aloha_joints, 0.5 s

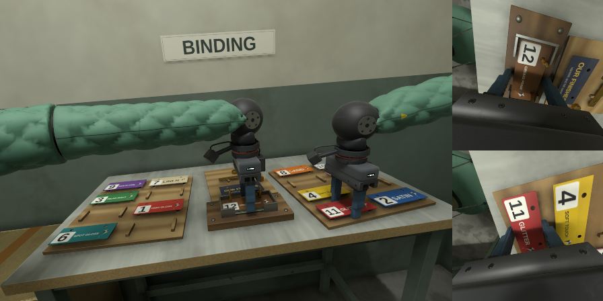R joints 122 64 -122 138 -83 78 -12, 525 -272 22, 1 0 -100, 99 -15 1, 55. L joints 99 25 -94 113 97 -87 -17, 635 -61 44, 0 0 -100, 97 -26 0, 65. Torso joints 455. Camera 201 147 331, 89 -33 -30, -37 -93 -7
[1.723, 0.439, -1.634, 1.978, 1.689, -1.517, -0.300, 0.59, 2.138, 1.112, -2.131, 2.402, -1.453, 1.365, -0.211, 0.50, 0.455]

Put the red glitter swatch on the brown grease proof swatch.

[1.763, 0.459, -1.596, 1.953, 1.745, -1.561, -0.341, 0.63, 2.182, 1.042, -2.091, 2.367, -1.360, 1.377, -0.182, 0.48, 0.454]
